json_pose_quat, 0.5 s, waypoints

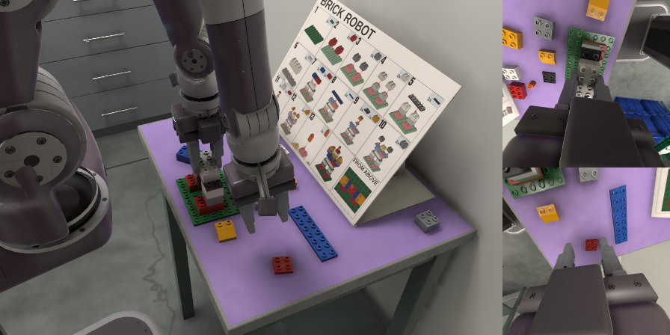R 353 -206 86, 15 -1 -99, 95 -26 15, 46. L 338 -39 90, 0 0 -100, -98 21 0, 30. Base. Camera 40 -610 649, 43 61 -67, 83 -56 2
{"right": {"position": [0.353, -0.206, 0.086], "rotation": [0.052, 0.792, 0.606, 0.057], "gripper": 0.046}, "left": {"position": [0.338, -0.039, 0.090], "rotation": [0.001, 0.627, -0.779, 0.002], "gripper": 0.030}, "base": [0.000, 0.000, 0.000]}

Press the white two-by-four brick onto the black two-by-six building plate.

{"right": {"position": [0.354, -0.206, 0.087]}, "left": {"position": [0.338, -0.038, 0.089], "rotation": [0.001, 0.626, -0.780, 0.001], "gripper": 0.045}}
